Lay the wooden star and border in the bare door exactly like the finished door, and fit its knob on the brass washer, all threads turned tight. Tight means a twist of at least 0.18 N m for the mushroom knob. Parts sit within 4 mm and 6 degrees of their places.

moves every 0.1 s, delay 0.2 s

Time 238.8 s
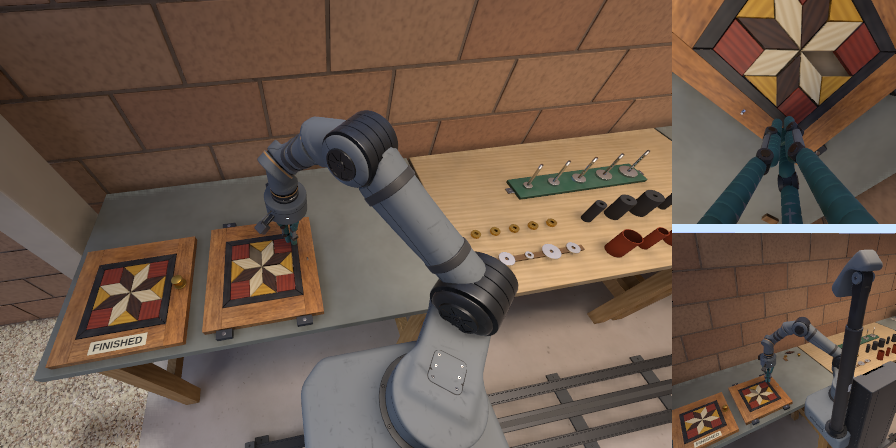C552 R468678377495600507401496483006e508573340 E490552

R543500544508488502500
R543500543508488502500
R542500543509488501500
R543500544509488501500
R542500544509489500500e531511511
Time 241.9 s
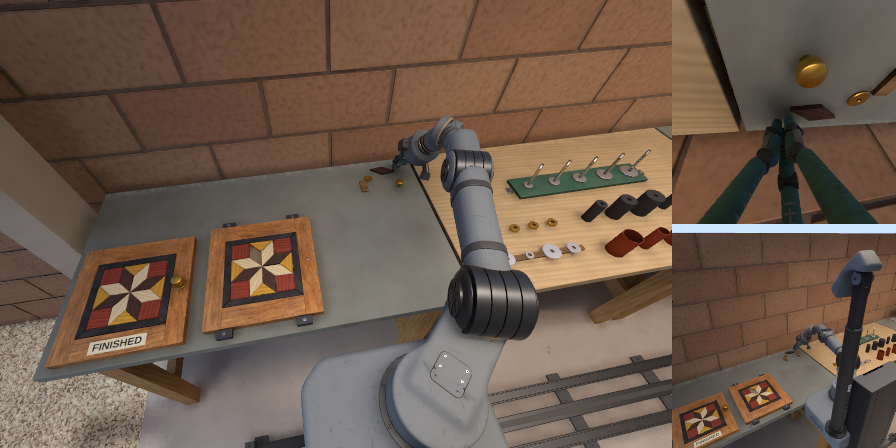C552 R554686464473581552443530423006e567612369 E490552

R496502494
R493499489
R491499484
R488500480
R487501478
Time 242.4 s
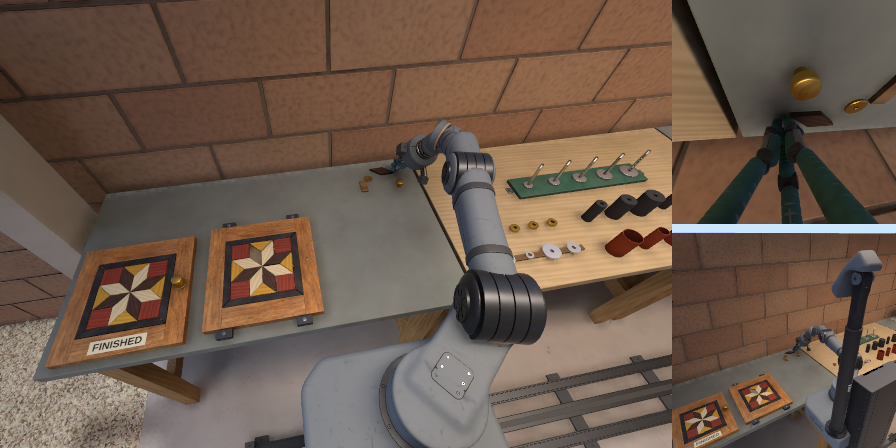C552 R553687462473581552443530424006e567611367 E490552

R487500480
R490500483
R493500488
R496500493
R498500497
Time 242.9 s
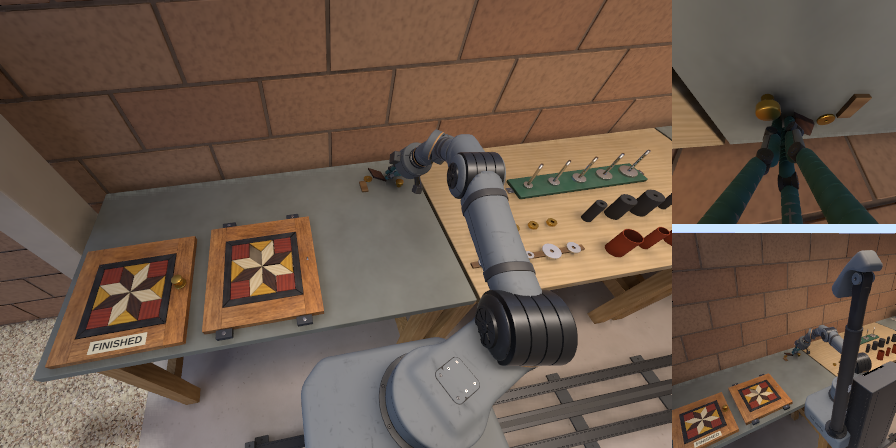C552 R546687451473581553443531424006e566604359 E490552

hold
hold
R500495500
R499490501500500500510
R498484503500502500500
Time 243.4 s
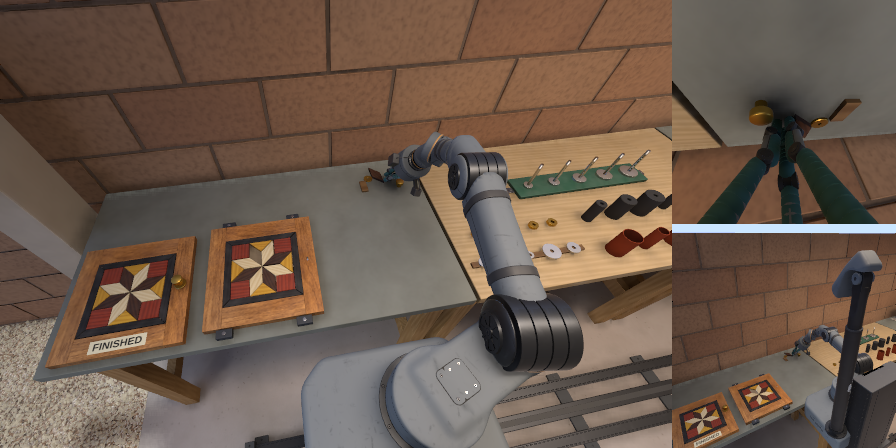C552 R545687449473581552443530424006e566603358 E490552

R495481508499504500500
R489481517498507499500
R484484526497509499500
R481492531497511499500
R482498530498511498500
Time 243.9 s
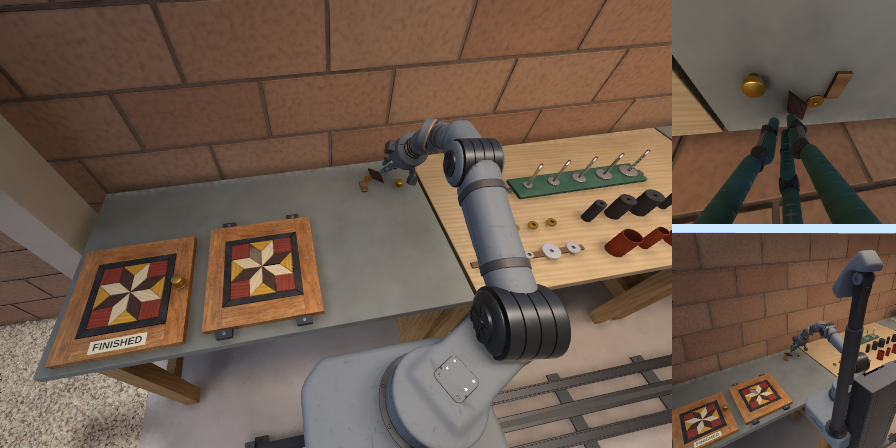C552 R542678455477582553437529428016e562597360 E490552

R485503524499509498500
R490505518499507499500
R495506511500505500500
R497505506500503500500
R500503502
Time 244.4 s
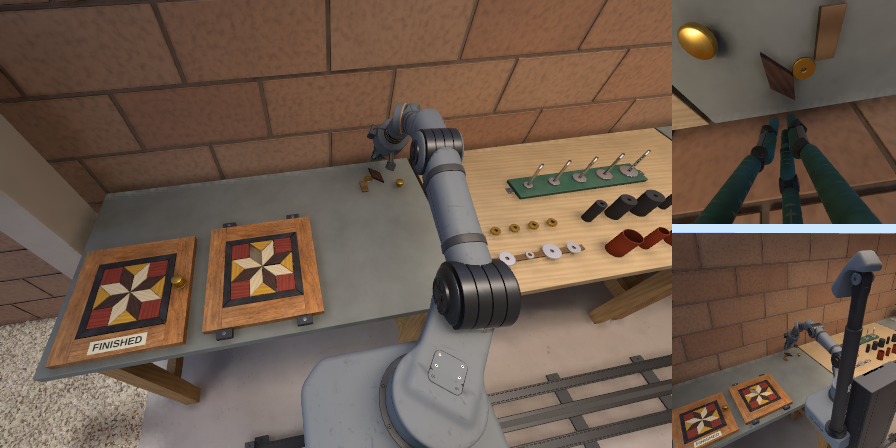C552 R534678467486584552427527437016e548600372 E490552

hold
hold
hold
hold
R502497497500499499526
R504494494499498498500
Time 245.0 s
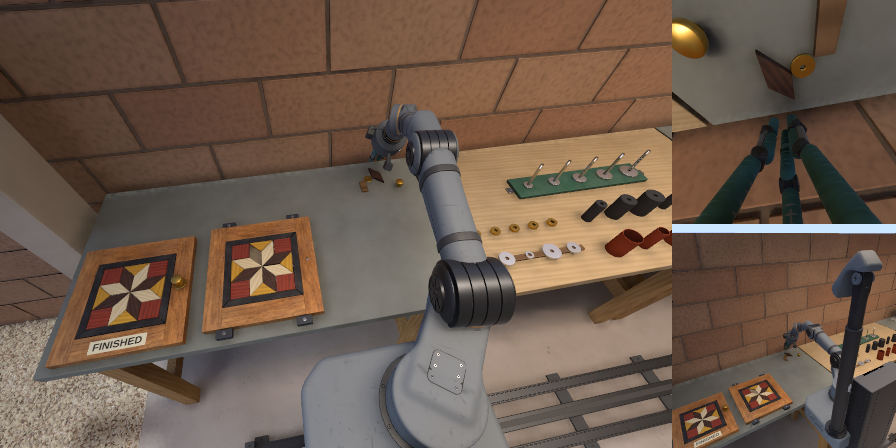C552 R534679468487584552426527439016e546602373 E490552

R508493489497495495500
R512496484495491492500e505492495
R516498479493488490500
R520500474491485488500
R523500469489482487500
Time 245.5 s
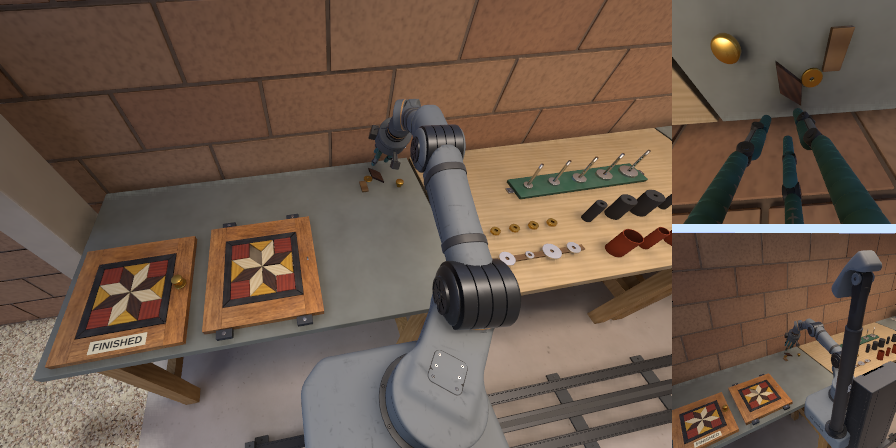C552 R537677464490587548433530432041e548598371 E490552

R523501467488481487500
R522501469489482488500
R519500473490483490500
R515501478491487493500
R511501484493490495500
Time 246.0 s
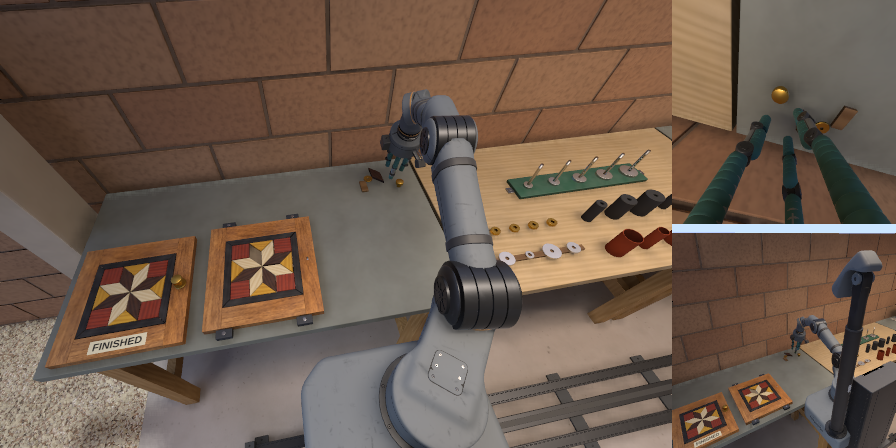C552 R550677447499596528468526409042e551591370 E490552

R507502490495493496500
R505501494497496497500
R501501497
R500501499499500500500
hold
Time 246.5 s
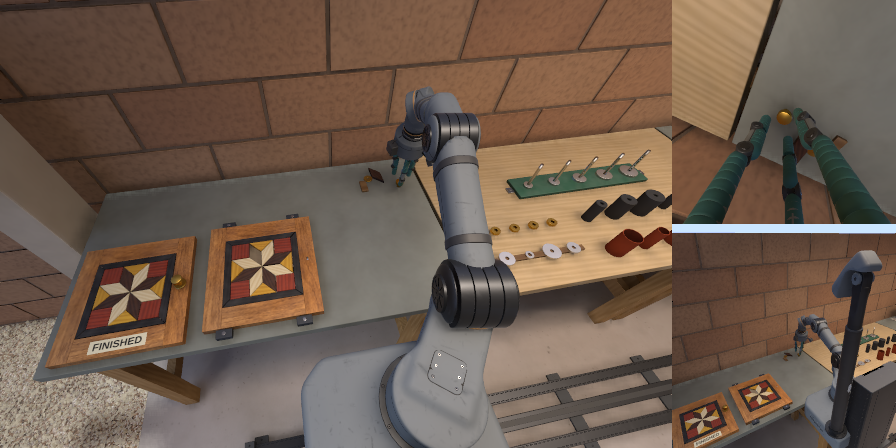C552 R554677440503598519483520403042e552590369 E490552

R500500500
hold
hold
hold
hold
R500503500
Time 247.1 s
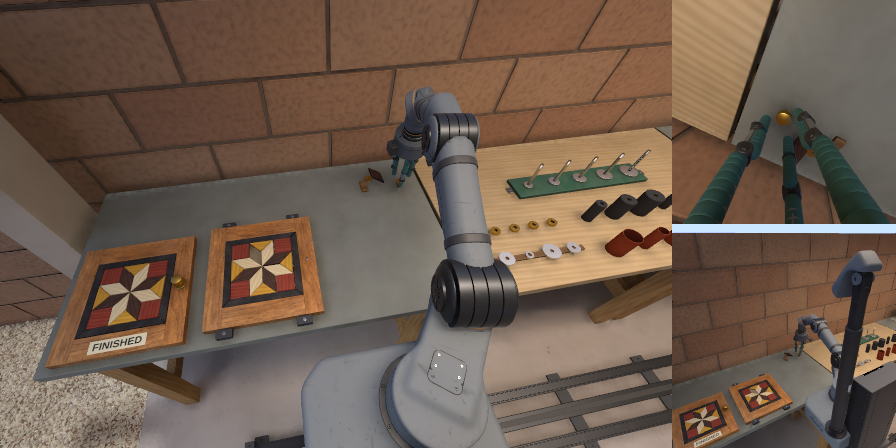C552 R554678440503598519483519403042e552590370 E490552

R500507501
R500513502
R501517503
R501515503
R500509502
R500504501
